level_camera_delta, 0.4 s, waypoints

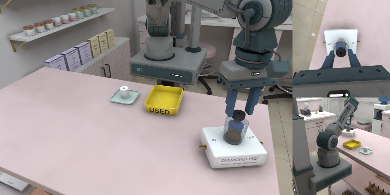R 214 298 398, 1 100 -1, -99 0 -11, 39. Base. Camera 445, -2 54 84, 100 4 0

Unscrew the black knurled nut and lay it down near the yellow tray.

R502501501502559500501 B500500500
